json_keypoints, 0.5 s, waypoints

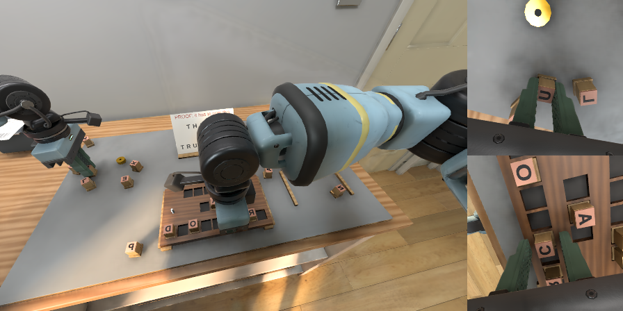R 371 10 863, 0 0 -100, 98 20 0, 34. L 512 401 857, -1 0 -100, -96 -30 1, 17. Base. Head 0 47. Camera 220 0 1223, 68 0 -73, 0 -100 0
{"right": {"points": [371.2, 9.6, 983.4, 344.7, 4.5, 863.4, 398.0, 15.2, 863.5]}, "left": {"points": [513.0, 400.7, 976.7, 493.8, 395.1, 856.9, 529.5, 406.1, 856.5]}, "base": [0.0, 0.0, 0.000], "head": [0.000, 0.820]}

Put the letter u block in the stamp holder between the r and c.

{"right": {"points": [372.2, 7.7, 1002.4, 345.7, 2.4, 882.4, 398.9, 13.6, 882.4]}, "left": {"points": [512.8, 398.9, 999.6, 501.9, 395.7, 879.8, 521.3, 401.7, 879.5]}, "head": [-0.002, 0.820]}
